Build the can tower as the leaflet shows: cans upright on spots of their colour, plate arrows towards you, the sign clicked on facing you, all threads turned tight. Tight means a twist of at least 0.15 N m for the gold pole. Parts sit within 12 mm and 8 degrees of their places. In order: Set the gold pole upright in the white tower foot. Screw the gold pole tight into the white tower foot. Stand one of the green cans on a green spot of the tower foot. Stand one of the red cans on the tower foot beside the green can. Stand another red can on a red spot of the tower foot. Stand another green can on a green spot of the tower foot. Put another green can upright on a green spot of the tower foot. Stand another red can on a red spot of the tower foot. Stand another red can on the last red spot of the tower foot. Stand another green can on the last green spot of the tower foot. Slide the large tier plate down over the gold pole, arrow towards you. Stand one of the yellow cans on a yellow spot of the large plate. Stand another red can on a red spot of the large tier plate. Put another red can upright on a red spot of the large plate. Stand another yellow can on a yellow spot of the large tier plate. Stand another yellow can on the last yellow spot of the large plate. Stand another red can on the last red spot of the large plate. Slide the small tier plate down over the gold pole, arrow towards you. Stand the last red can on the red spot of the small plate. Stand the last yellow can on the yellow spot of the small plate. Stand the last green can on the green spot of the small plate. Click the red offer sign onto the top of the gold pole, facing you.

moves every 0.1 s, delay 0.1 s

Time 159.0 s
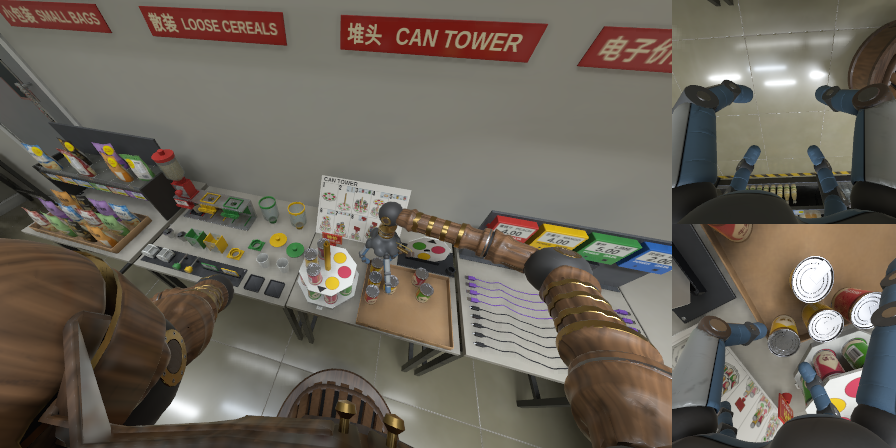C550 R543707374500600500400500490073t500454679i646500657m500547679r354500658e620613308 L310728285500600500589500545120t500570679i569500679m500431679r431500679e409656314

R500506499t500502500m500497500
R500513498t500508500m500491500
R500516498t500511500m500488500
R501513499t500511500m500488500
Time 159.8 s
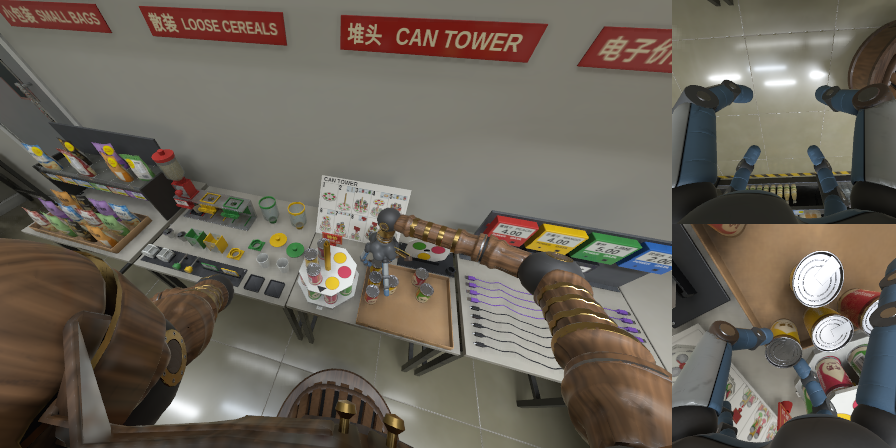C550 R543714374500600500400500491048t500466678i645500658m500533678r356500659e618617307 L310728285500600500589500545120t500570679i569500679m500431679r431500679e409656314

Rt500518492i492500507r508500506
R501497499i492500506m500475488r508500506
R501488499i492500505r508500505
R501478500i492500505r508500505e504488504
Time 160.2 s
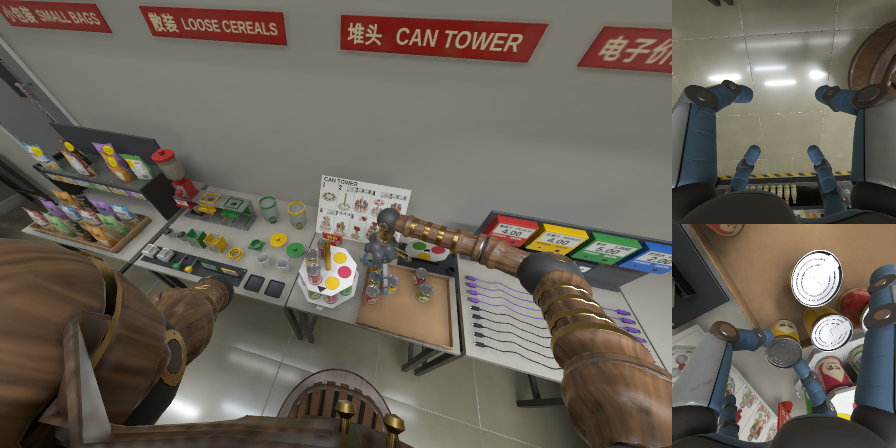C550 R543713374500600500400500491046t500467677i634500668m500532677r367500668e619616307 L310728285500600500589500545120t500570679i569500679m500431679r431500679e409656314

R500473502500503500500i493500504r508500505e502486506
R498473505500508500500i492500504r508500505e499489507
R496477509500514500500i493500504r508500504
R495480513500517500500i493500503
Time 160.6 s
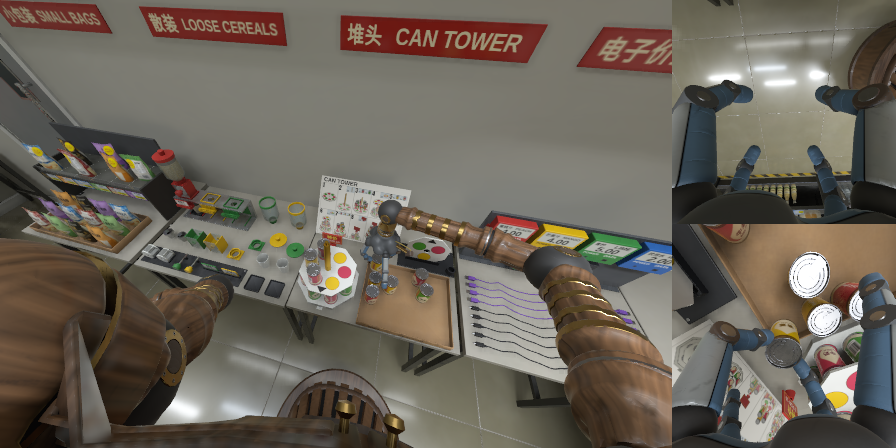C550 R542703376500600500400500499046t500467677i624500673m500532677r377500674e619612309 L310728285500600500589500545120t500570679i569500679m500431679r431500679e409656314

R494482515500518500500i494500503r504500502
R493483515500519500500m501475487r504500502
R491484515500519500500
R491485515500519500500e484495512
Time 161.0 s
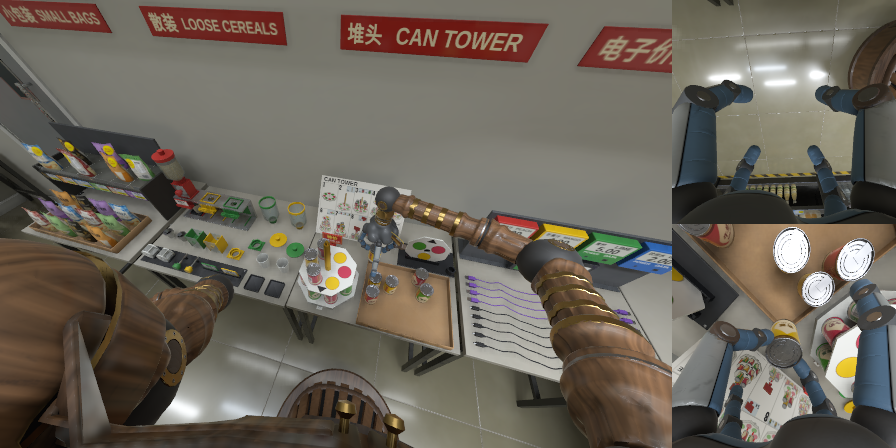C550 R539695383500600499404500528046t500467677i617500677m500532677r383500677e614611313 L310727285500600500589500545120t500570679i569500679m500431679r431500679e409656314

R490485516501519500500e484494512
R490485515501518500500e483495512
R489487513501518500500e483497511
R488487512501518500500e482498511
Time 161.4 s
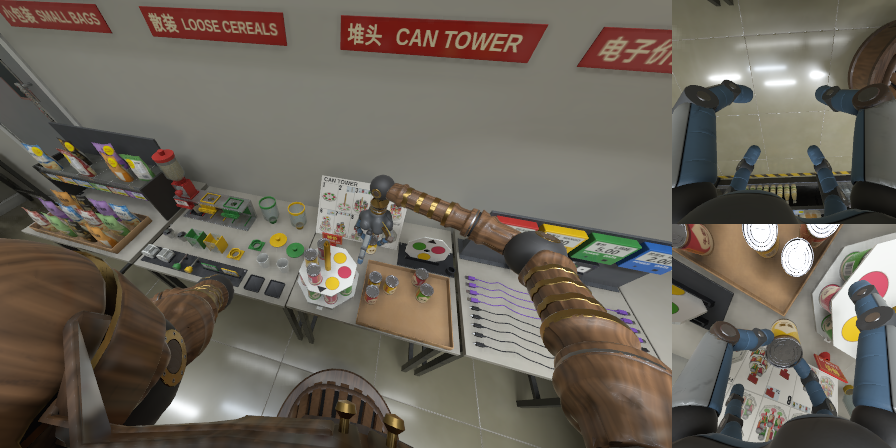C550 R535690389500600500414500551046t500467677i617500677m500532677r384500677e609609317 L310728284500600500589500545120t500570679i569500679m500431679r431500679e409656313

R486487509500518500500e483497510
R483487505500518500500
R480487502501519500500
R479488498501519500500
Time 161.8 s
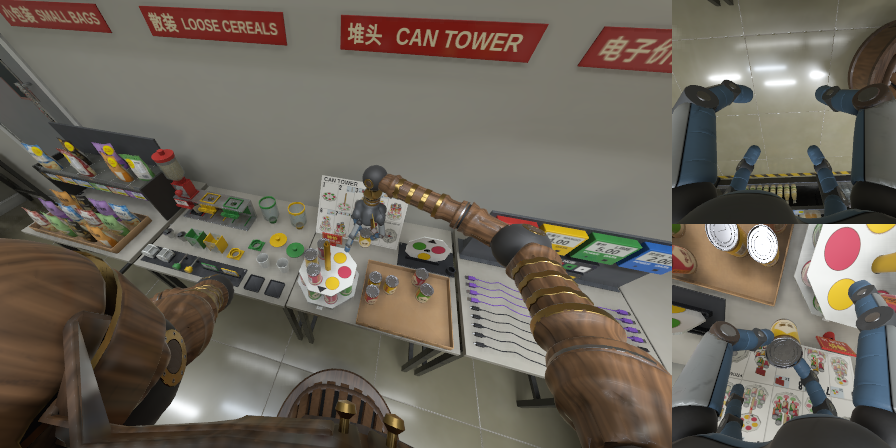C550 R528685394500600499432500573046t500467677i617500677m500532677r384500677e603608321 L310728284500600500589500545120t500570679i569500679m500431679r431500679e409656313

R478490494500518500500
R478492492500518500500
R478494489501518500500e487502504
R479496486501519500500e488503503
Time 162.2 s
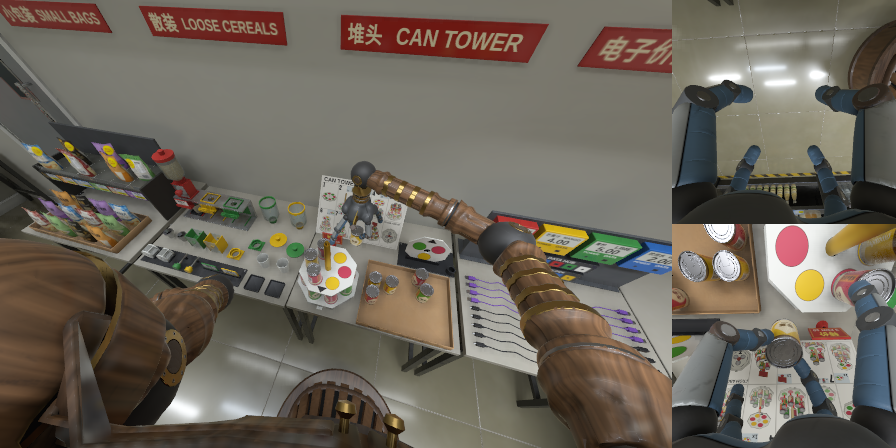C550 R518681392500600500456500590046t500467677i617500677m500532677r384500677e596609323 L310728284500600500589500545120t500570679i569500679m500431679r431500679e409656313

R480499484500519500500e488507501
R482502483500518501500e490510499
R484505483500518501500
R485507482500518500500i499500500m499475488
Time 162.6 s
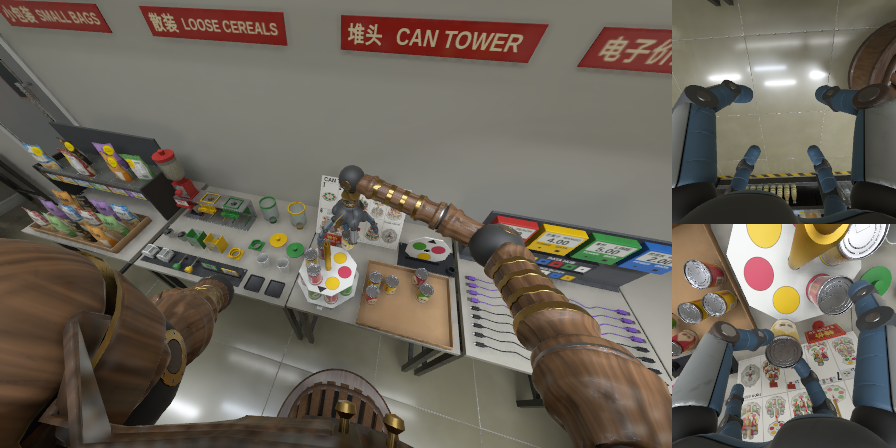C550 R509681386500600500483500599046t500467677i617500677m500532677r384500677e593612323 L310728284500600500589500545120t500570679i569500679m500431679r431500679e410656313

R487510481500518500500
R488512482500517500500
R493514487500512500500
R497514492500506500500e496507497
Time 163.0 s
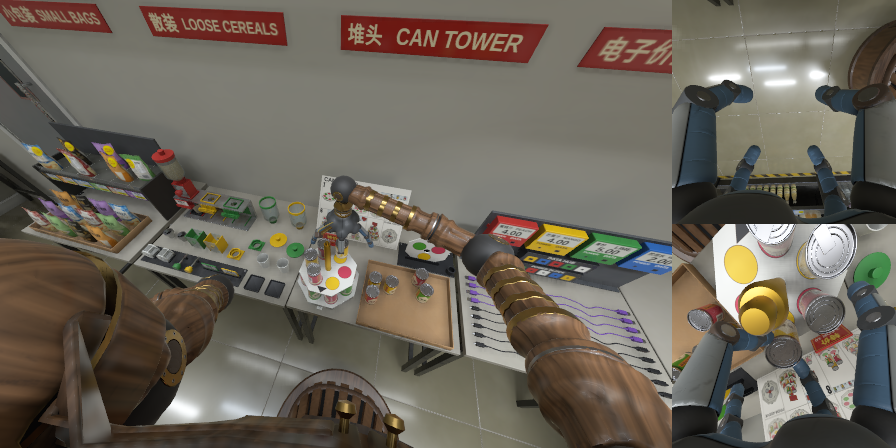C550 R502687378500600500513500599046t500467677i616500677m499533678r384500677e589620320 L310728284500600500589500545120t500570679i569500679m500431679r431500679e410656314

R500509496
hold
hold
Rt500513494m501481491
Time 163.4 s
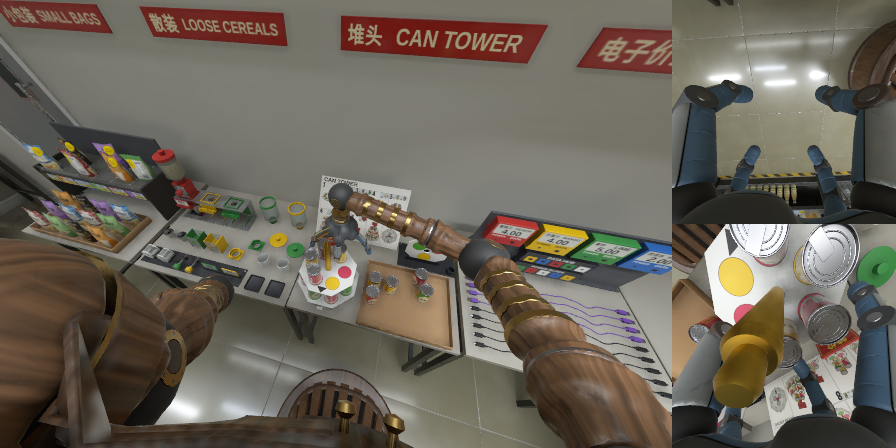C550 R502690377500600500516500599046t500467677i616500677m499532678r384500677e589621320 L310728285500600500589500545120t500570679i569500679m500431679r431500679e410656314

R501501499500501500500t500504498m500493497
Rt500499500m500501500
R501499499500499500500t500499500m500501500
R501491499500499500500t500498500m500502500
R504481499500502500500t500498500m500502500
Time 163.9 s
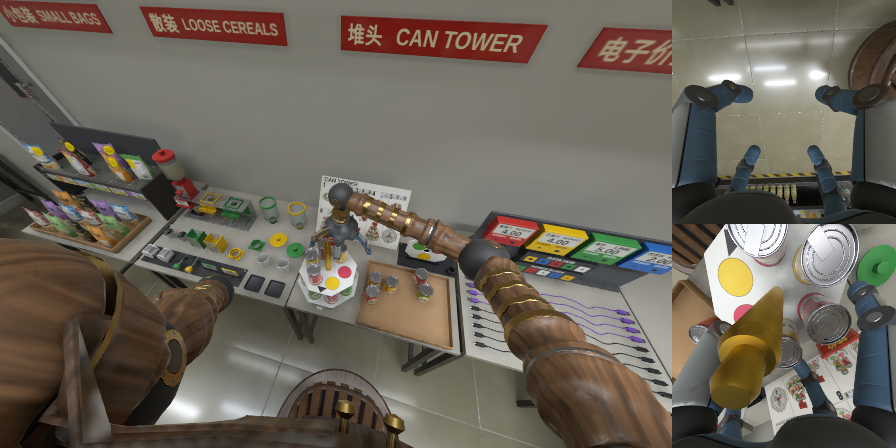C550 R502689377500600500516500599050t500465678i616500677m499535678r384500677e589621320 L310728285500600500589500545120t500570679i569500679m500431679r431500679e410656314

R513478499500508501500t500494500i506500497m500506500r494500497
R523481498500514501500t500491501i516500491m500510501r483500491
R529489497500518500500t500492501i517500491r483500490e519502492
R531498496500519500500t500495501i516500490m501506501r484500489e519505490
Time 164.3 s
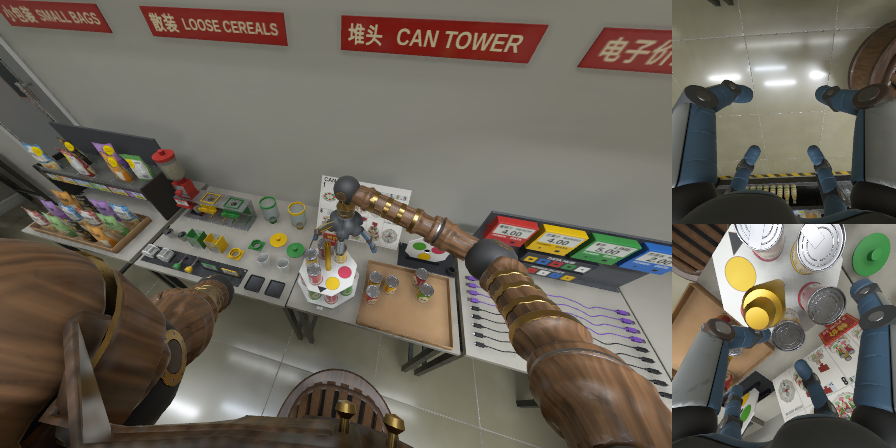C550 R509681377499600500531500595064t500458678i625500672m499542678r374500672e596621317 L310728285500600500589500545120t500570679i569500679m500431679r431500679e410656314

R532508494499519499500i513500491r487500490e518511485
R531515491500519499500i512500491r488500491e517516481
R528521487500519500500t500499500i509500493m500501500e516520478
R527524484500519500500r495500496e515523475
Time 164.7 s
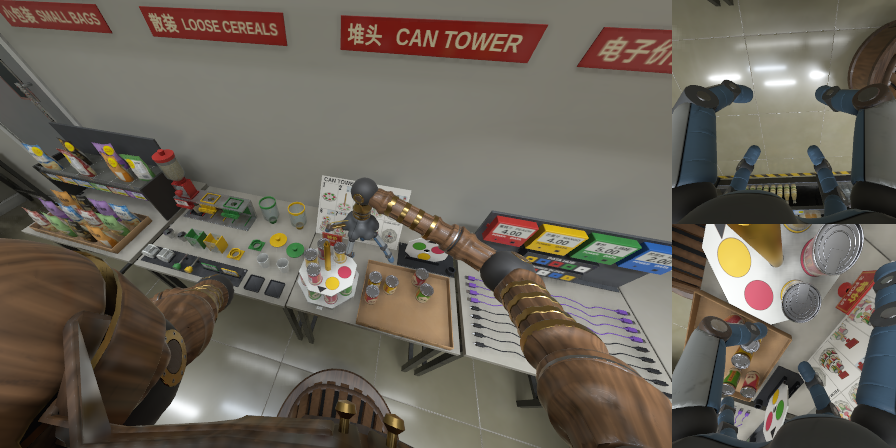C550 R522686374500600500558500582071t500455679i642500661m500545679r357500660e605628308 L310728285500600500589500545120t500570679i569500679m500431679r431500679e409656314

R526527480500519500500e514525472
R524528476500519500500i501500499e513526469
R522529474500518499500e511526468
R520528474500517499500e508524468
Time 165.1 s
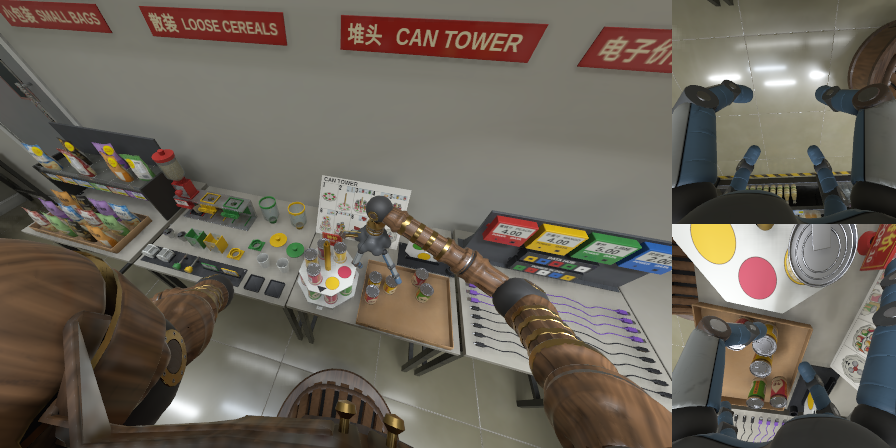C550 R531696367499600500577500564072t500454679i645500658m500546679r355500658e610636298 L310728285500600500589500545120t500570679i569500679m500431679r431500679e409656314

R516522478499514500500e505519473
R512515485499510500500e503512481
R506508492500505499500
hold
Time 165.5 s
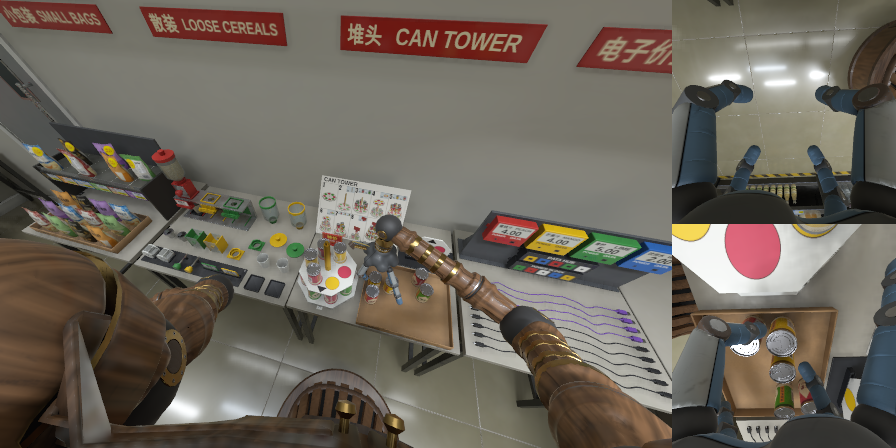C550 R539707358500600500589500545073t500454679i645500658m500546679r354500658e613646285 L310728285500600500589500545120t500570679i569500679m500431679r431500679e409656314

hold
hold
R501506498t500503500m500497500
R501513497t500508500m500491500
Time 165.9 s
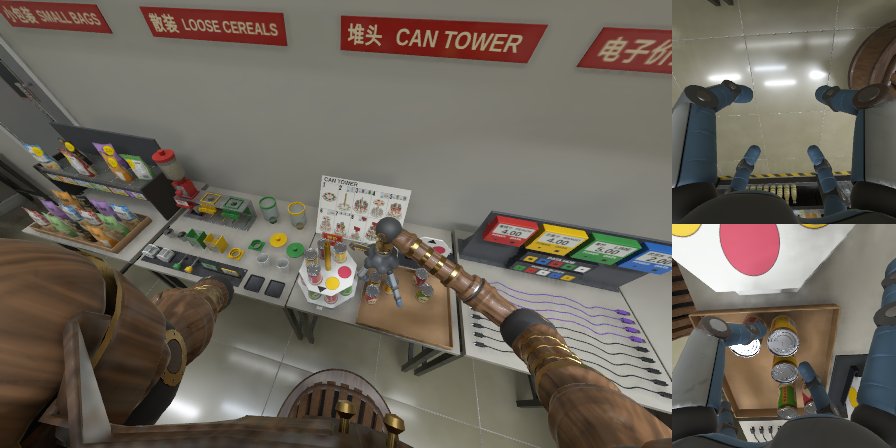C550 R539708358500600500589500545072t500454679i645500658m500546679r354500658e613646284 L310728285500600500589500545120t500570679i569500679m500431679r431500679e409656314

R500516497t500512500m500488500
R500513499t500503500m500498500
R501508499t500506498i498500502m500491497r502500502
R501502499t500502500i501500500m500497500r500500499
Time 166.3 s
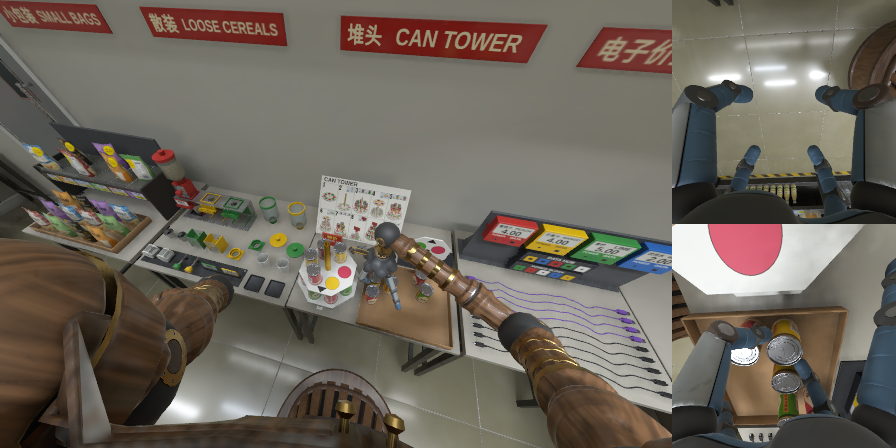C550 R538714357500600500589500545055t500463679i645500658m500538679r354500658e611648283 L310728285500600500589500545120t500570679i569500679m500431679r431500679e409656314

Rt500503499i500499500m500495498r501500500
Rt500509496i497500503m500487494r503500502
Rt500516492i493500506m500476488r504500503
R501498499500501501500t500518491i491500507m500475487r505500504
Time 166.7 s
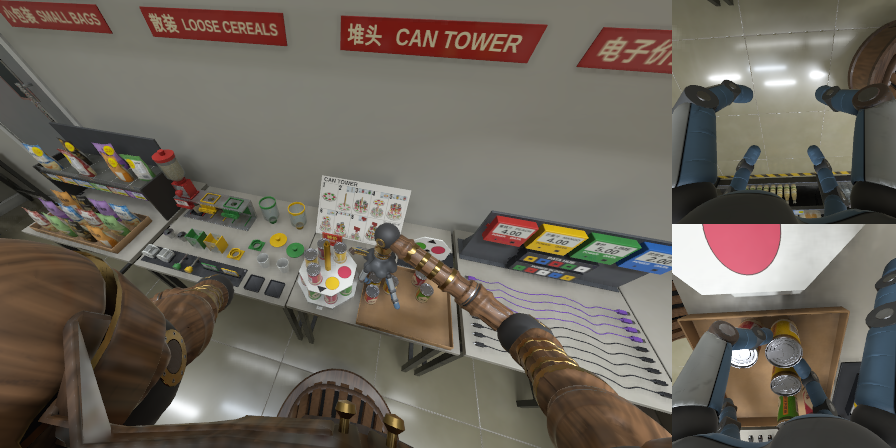C550 R539714357500600500589500545047t500466678i643500661m500533677r361500664e611648283 L310728285500600500589500545120t500570679i569500679m500431679r431500679e409656314

R501489499i491500507r505500504e503496504
R501478499500499500500i492500506m500476488r504500503e504492508
R500466499500497500500i492500505e505488512
R499457499500496500500i494500504r502500501e505485514
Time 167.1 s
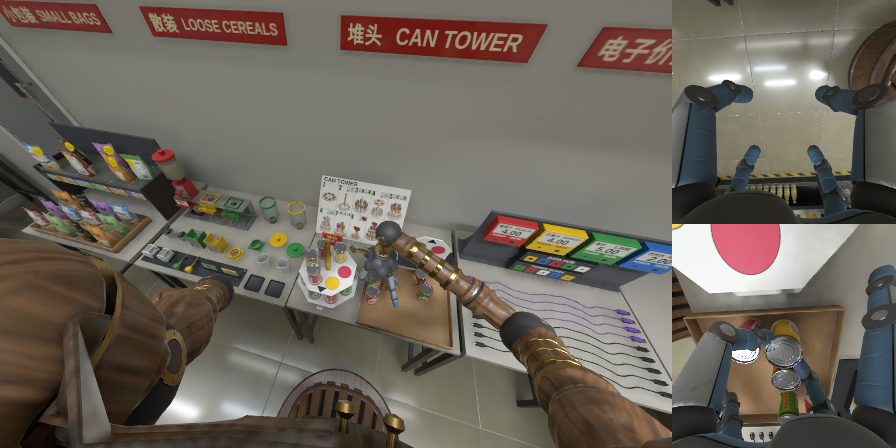C550 R539708357500600500589500545046t500467677i633500668m500532677r368500669e613645285 L310728285500600500589500545120t500570679i569500679m500431679r431500679e409656314

R497456495500492500500i494500503r502500501e509479518
R493459488500488500500i494500504m499476488e516468523
R488467476500486500500i494500503r504500502e521461523
R484473465500485500500i495500503r505500503e519460521
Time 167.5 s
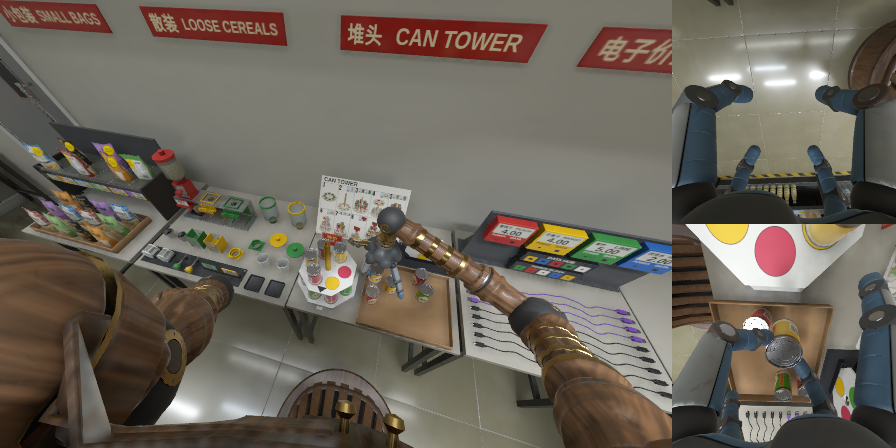C550 R536690354500600501582500557046t500467677i625500673m500532677r371500671e620633293 L310728285500600500589500545120t500570679i569500679m500431679r431500679e409656314

R480480459499484500500e511468518
R475484459499484500500i497500501r505500503e499483515
R470488469499485500500e488488520
R464491482499486501500e481478531
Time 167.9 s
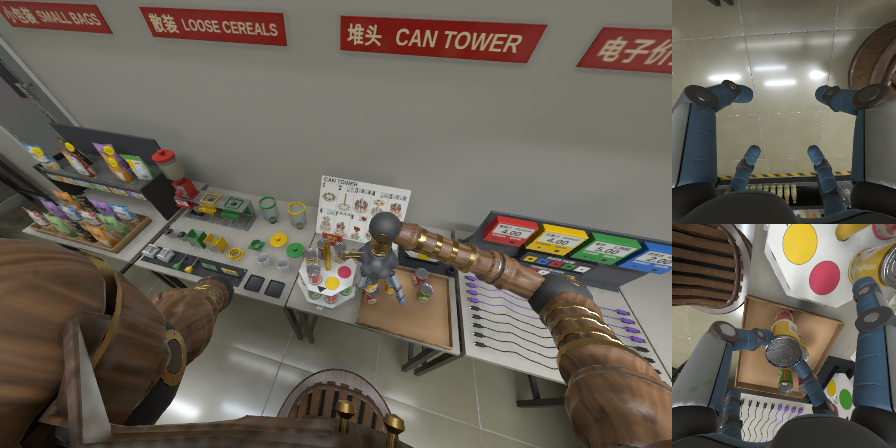C550 R528683339500600501568499573046t500467677i621500675m500532677r376500674e623624298 L310728285500600500589500545120t500570679i569500679m500431679r431500679e409656314

R459494499499487500500i497500501e471477537
R456497512499488500500e461487534
R455502520499490501500e458494529
R458506523500491501500e459496524
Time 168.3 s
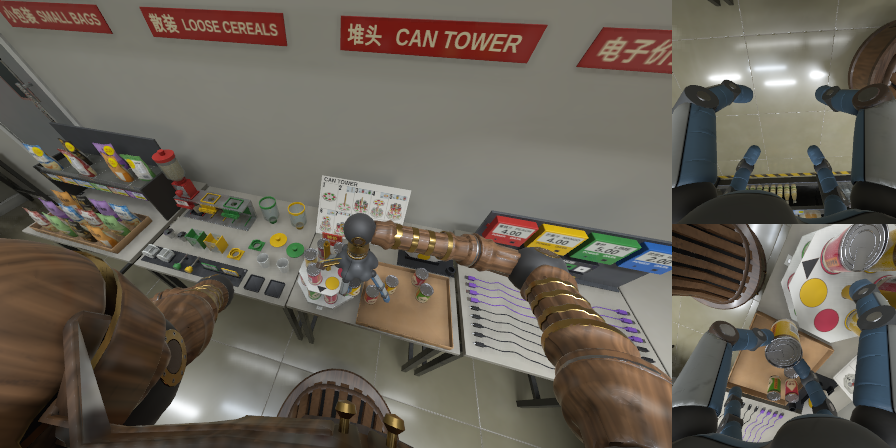C550 R508680339501600500550500586046t500467677i617500676m500532677r378500675e606616315 L310728285500600500589500545120t500570679i569500679m500431679r431500679e410656314

R466512522500493501500e464499517
R475517517500495501500e474503509
R487518509501497501500e485506503
R496516503e495507498
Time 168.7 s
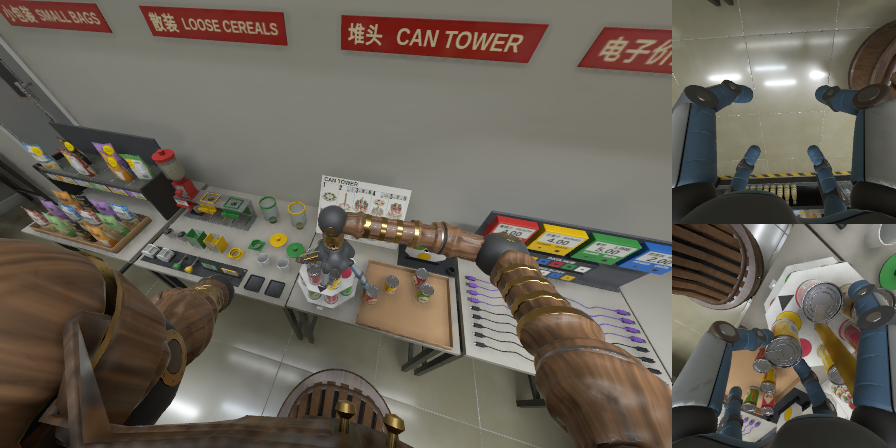C550 R494686347501600499542501591046t500467677i617500677m500532677r378500675e594616320 L310728285500600500589500545120t500570679i569500679m500431679r431500679e410656314

R501509500e499504498
hold
R501500499
hold
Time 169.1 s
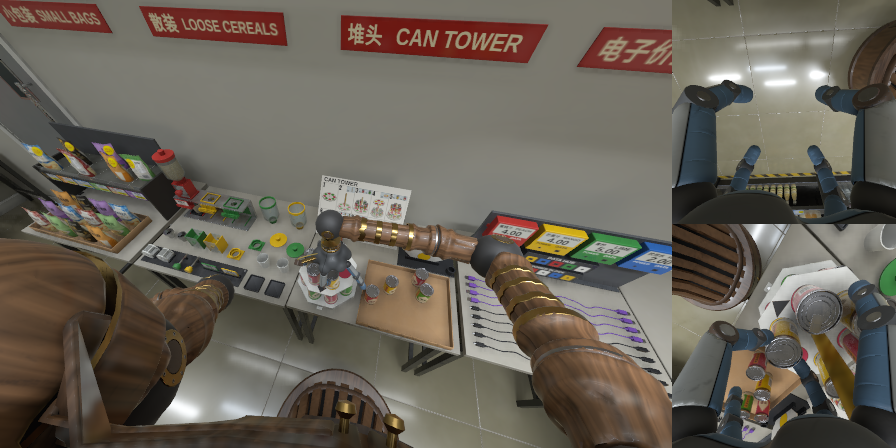C550 R494690348500600500541500591045t500467677i617500677m500532677r378500675e594617320 L310728285500600500589500545120t500570679i569500679m500431679r431500679e410656314

Rt500513494m500482492
Rt500504499m500494498
Rt500499500m500501500
Rt500499500m500501500
R500499499t500498500m500501500
R501492499t500498500m500502500
R504483498t500494500i505500497m500507500r496500497
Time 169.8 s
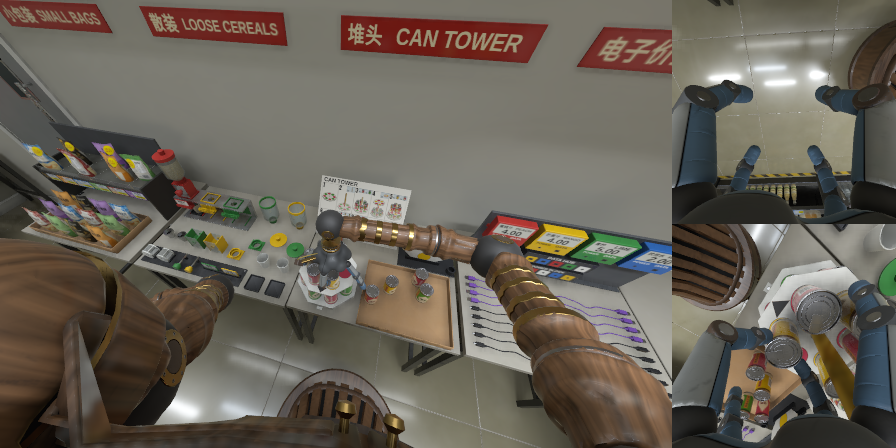C550 R494689348500600500541500591051t500464678i617500677m500535677r378500675e594617320 L310728285500600500589500545120t500570679i569500679m500431679r431500679e410656314

R514480494500499500500t500491501i516500491m500511501r487500491
R526481490500497500500i517500490r482500487e525492494
R539486487500497500500t500495501i516500490r484500489e536492488
R548491486500497500500i513500491r489500492e543494481
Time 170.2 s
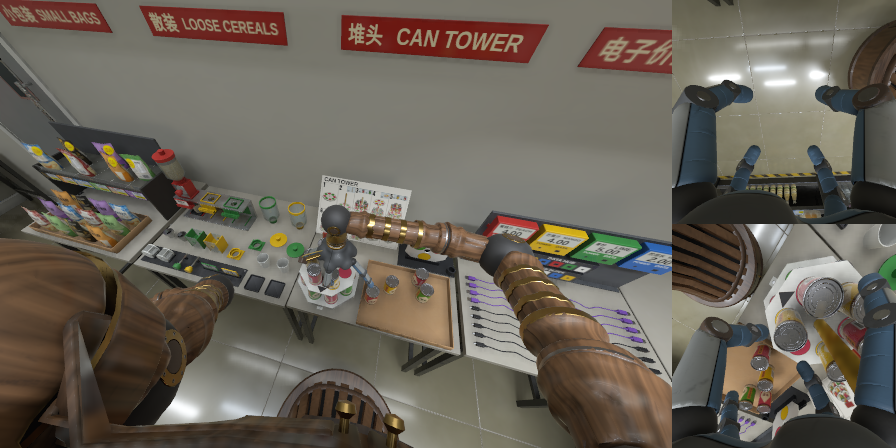C550 R502681345500600500539500592069t500456678i631500668m500544678r365500666e605614317 L310728285500600500589500545120t500570679i569500679m500431679r431500679e410656314

R553496488i510500493r493500494e545496476
R554501492i508500494r495500496e543497473
R553507498499502500500i505500496e539499471
R552511504499504500500e535499471
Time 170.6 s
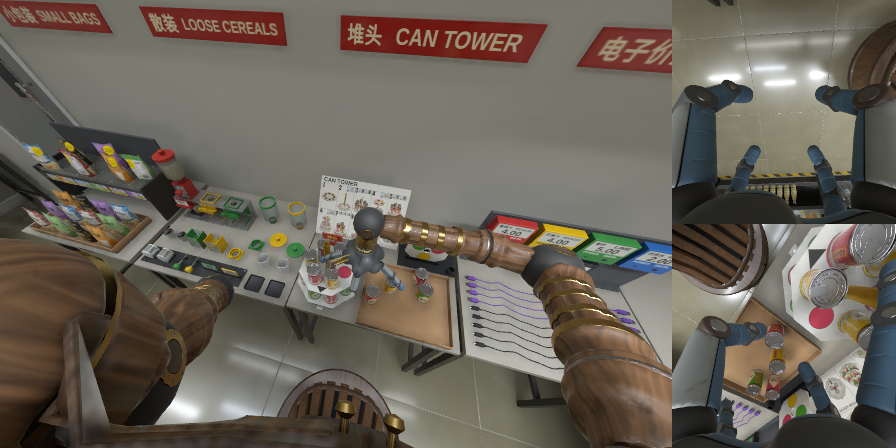C550 R524681342499600501537500593071t500454679i644500659m500545678r354500658e625613304 L310728285500600500589500545120t500570679i569500679m500431679r431500679e409656314

R551514508499505499500e530499473
R550516511500506499500e526500474
R549517514500507499500e522501475
R548518516500508500500e518502477
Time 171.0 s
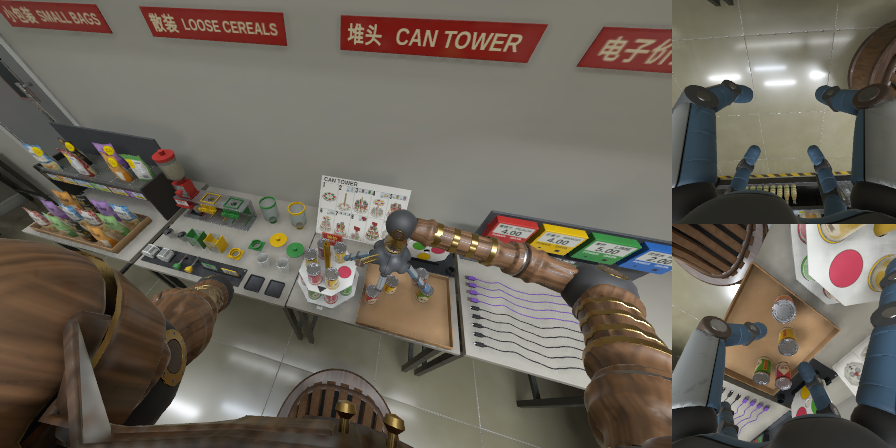C550 R543686345500600500543500590071t500454679i646500658m500545678r354500657e635613295 L310728285500600500589500545120t500570679i569500679m500431679r431500679e409656314

R547519516500509500500e516502478
R547520515500509499500e513503480
R546520516500508499500e510503483
R545521516501509500500e508504485
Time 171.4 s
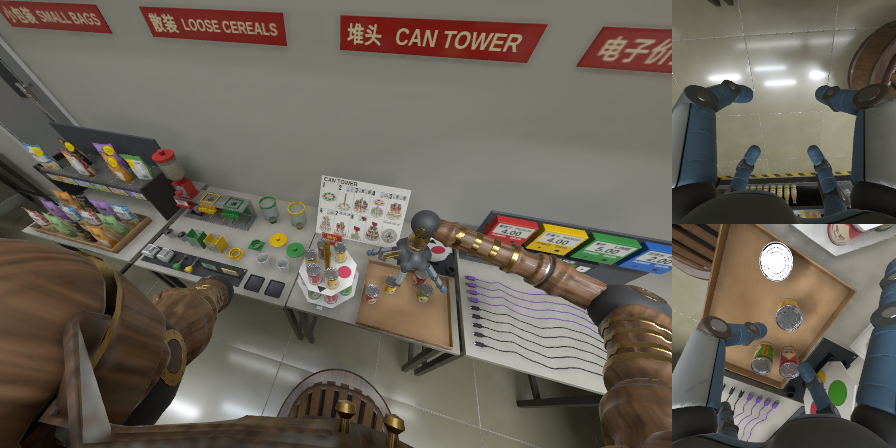C550 R564695353500600499555501584071t500454679i646500658m500545678r354500658e642614284 L310728285500600500589500545120t500570679i569500679m500431679r431500679e409656314

R543520515501509500500e507504486
R539518513501507500500e504504490
R529514510501505499500
R519510506501504499500
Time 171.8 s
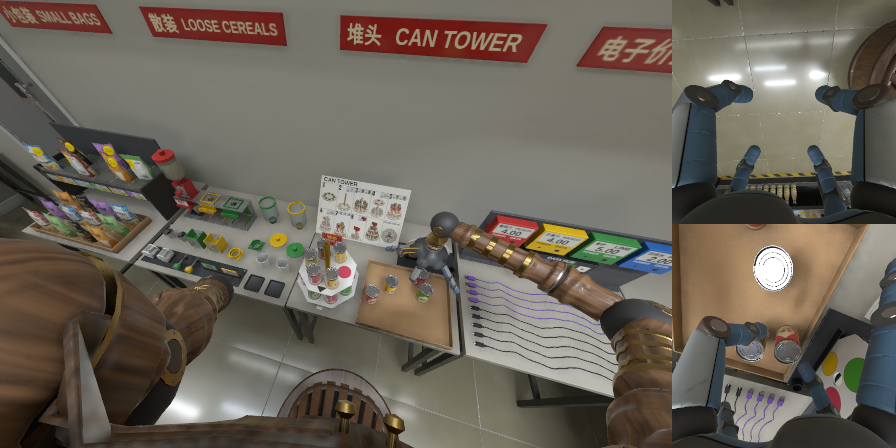C550 R584705360499600499565501576071t500454679i646500658m500545678r354500658e645616278 L310728285500600500589500545120t500570679i569500679m500431679r431500679e409656314

R510505502
hold
R500500499500500500500
hold
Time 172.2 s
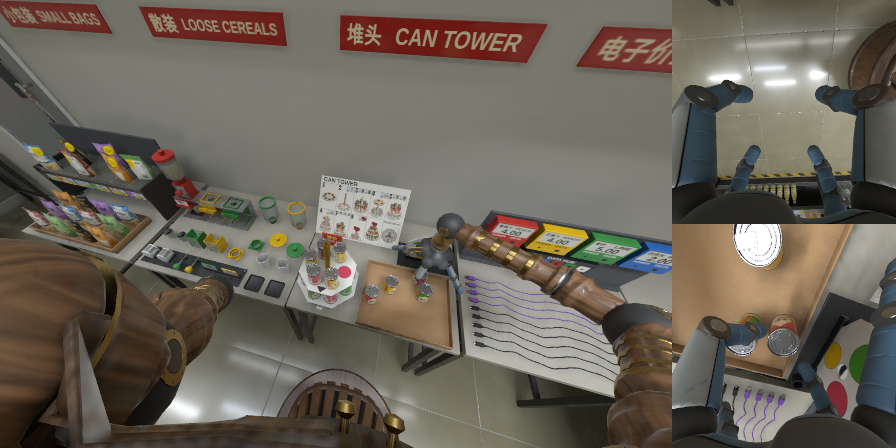C550 R588707361500600500567500574071t500454679i646500658m500545678r354500658e645617277 L310728285500600500589500545120t500570679i569500679m500431679r431500679e409656314

R500499499
hold
hold
R501506498t500505500m500496500
R501513497t500511500m500490500
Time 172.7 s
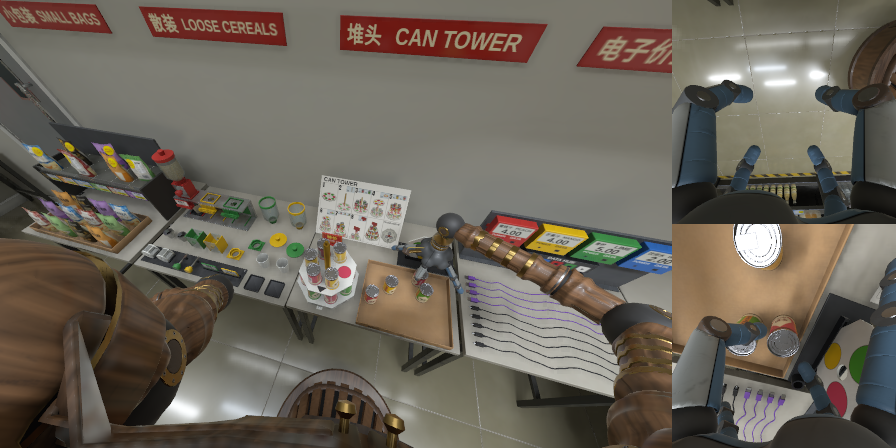C550 R588707362500600500567500574071t500454679i646500658m500545678r354500658e645617277 L310728285500600500589500545120t500570679i569500679m500431679r431500679e409656314

R500516498t500512500m500489500
R500514499t500501500m500497500
R500508499t500505498i499500501m500492498r501500501
Rt500503500i500500499m500499500r500500499
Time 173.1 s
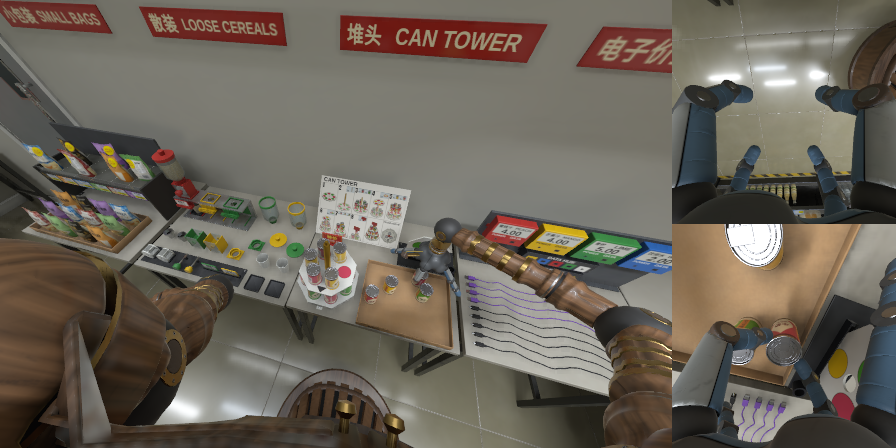C550 R588713361500600499567500574052t500465679i646500658m500536678r354500658e644620276 L310728285500600500589500545120t500570679i569500679m500431679r431500679e409656314

Rm500497501
Rt500503498i499500501m500493497r501500500
Rt500510494i496500504m500481491r502500501
R501498499500501500500t500516491i492500506m500473486r504500503
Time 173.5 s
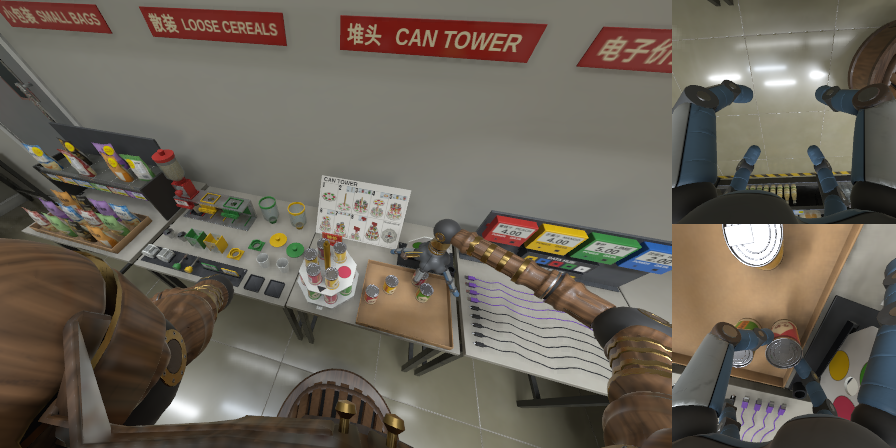C550 R587714361500600500567500574048t500466678i645500658m500534678r360500662e644620276 L310728285500600500589500545120t500570679i569500679m500431679r431500679e409656314

R501489499t500517492i492500506r505500504e503493503
R500478499500499500500t500518491i492500506m500475487r505500503e505487504
R496472499500496500500i492500505r503500502e505486505
R489470499500493500500i492500505r502500501e503486508
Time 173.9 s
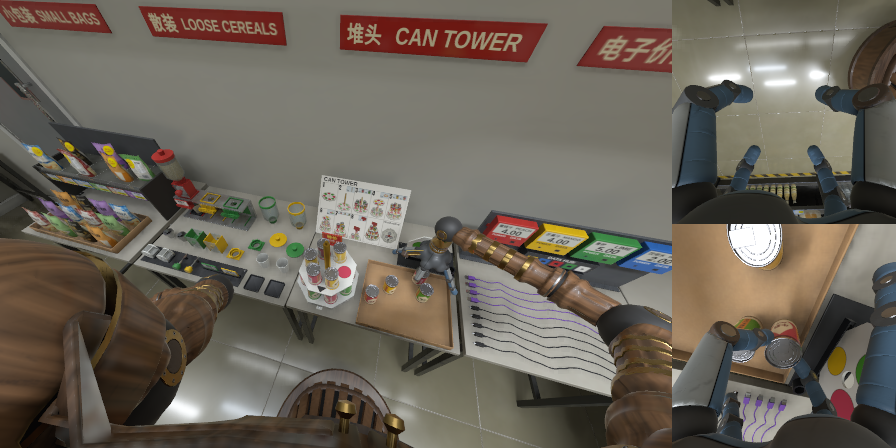C550 R587710361500600500567500574045t500467677i637500665m500532677r368500669e645617277 L310728285500600500589500545120t500570679i569500679m500431679r431500679e409656314

R481472498500488500500t500518492i492500505r499500499e499486514
R474476499500483500500i492500505e496486518
R470480499500482500500i492500505e493488521
R469482498500482500500i491500504e491489521
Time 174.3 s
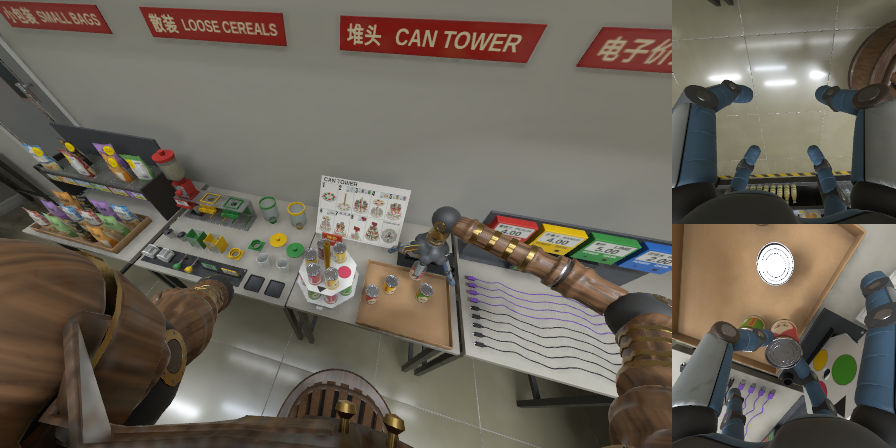C550 R579698361500600500553500585045t500467678i627500671m500532677r375500674e645611282 L310728285500600500589500545120t500570679i569500679m500431679r431500679e409656314

R468484498500481501500i492500504r495500497e490490521
R468485497500481501500e488491522
R467486497500482500500e486492523
R466487497500482500500e484492523
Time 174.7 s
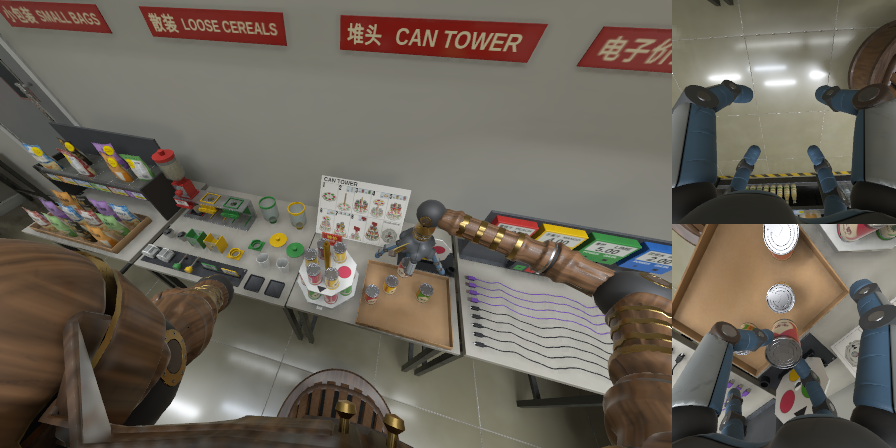C550 R565691360500600500527500596045t500467678i617500676m500532677r373500673e642606290 L310728285500600500589500545120t500570679i569500679m500431679r431500679e409656314

R466488497500482500500e483492523
R466489497500482501500e483493522
R467490497500482501500e482495521
R467490497500482501500e480493522
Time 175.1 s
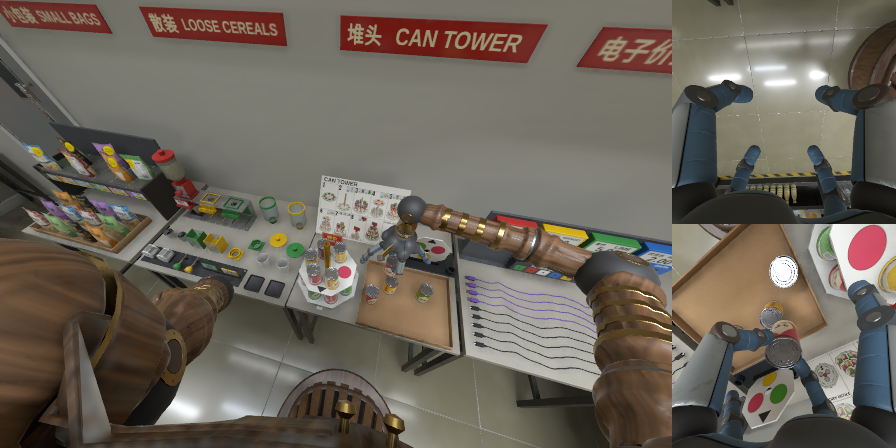C550 R550686360500600500499500600045t500467678i616500677m500532677r371500671e635603300 L310728285500600500589500545120t500570679i569500679m500431679r431500679e409656314

R467490497500482500500
R466491496500482500500
R465492496500482501500
R466493497500482501500
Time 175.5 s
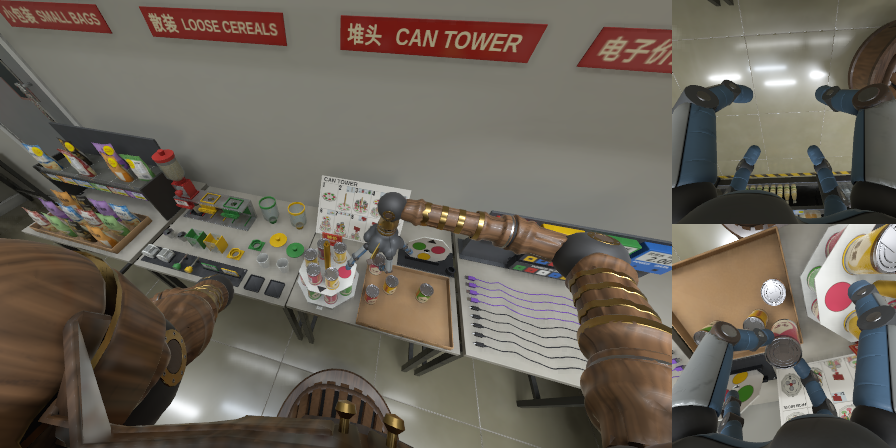C550 R535683359500600500472500596045t500467678i616500677m500532677r371500671e626600309 L310728285500600500589500545120t500570679i569500679m500431679r431500679e409656314

R467495498500482500500e474493521
R468498499500482500500e473493520
R469502501500482501500e473497517
R471505502500482501500
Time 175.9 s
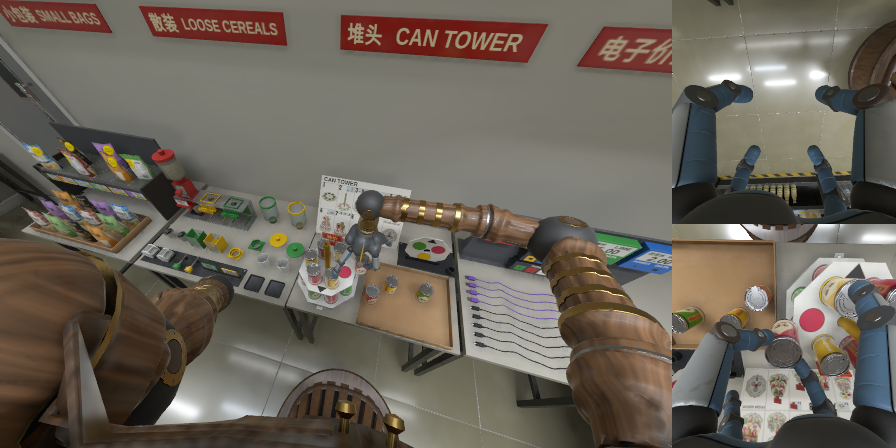C550 R518681358500600499443501582045t500467678i616500677m500532677r371500671e612597320 L310728285500600500589500545120t500570679i569500679m500431679r431500679e409656314

R474510502501482501500
R477514502501484500500
R485515501500490500500
R493514500500495501500
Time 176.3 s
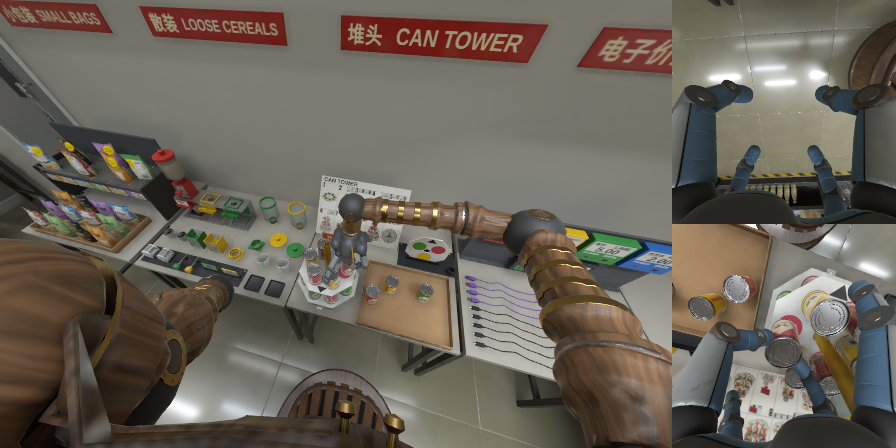C550 R508686360500600500426500567045t500467678i616500677m500532677r371500671e604599323 L310728285500600500589500545120t500570679i569500679m500431679r431500679e410656314

R499508499
hold
R502500499
hold
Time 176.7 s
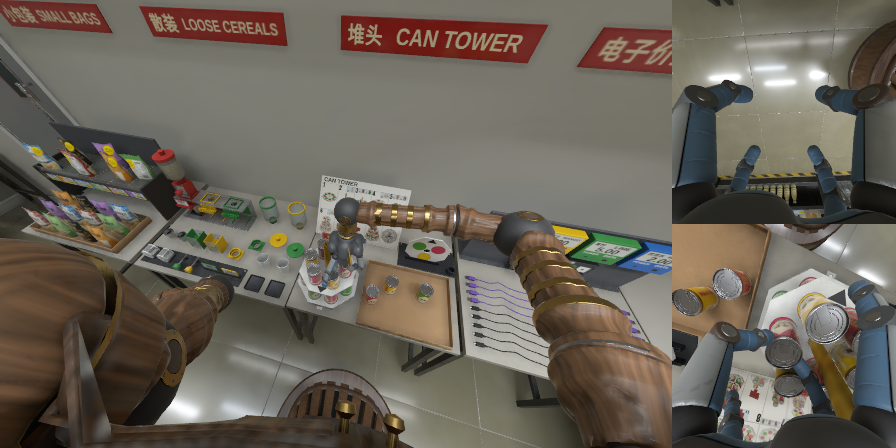C550 R506690360500600499423500563045t500468678i616500677m500533677r371500671e602601324 L310728285500600500589500545120t500570679i569500679m500431679r431500679e410656314

R501501499t500513494i499500500m499481492
Rt500505498i499500500m500493498
Rt500499500i501500500m500501500
Rt500498500i501500500
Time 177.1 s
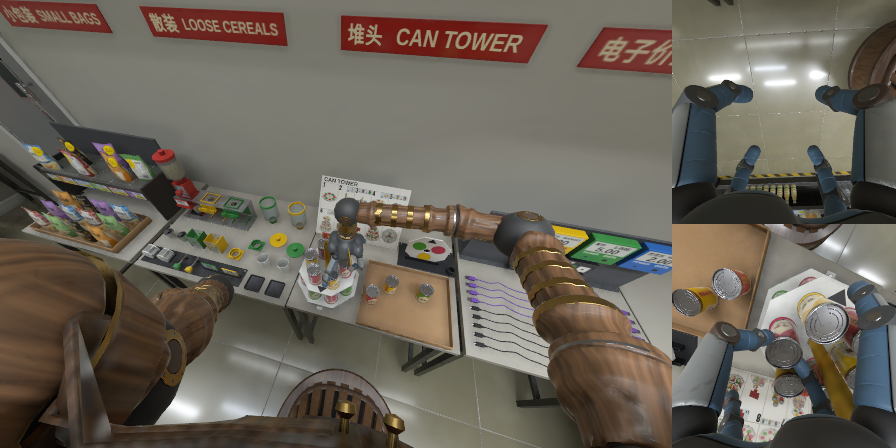C550 R506690360500600499423500563046t500467678i615500677m500533678r371500671e602601324 L310728285500600500589500545120t500570679i569500679m500431679r431500679e410656314

R502499499t500498500m500501499
R502491499t500498500m500501500e499492503
R504482500500501499500t500498500m500502500
R516478503500505500500
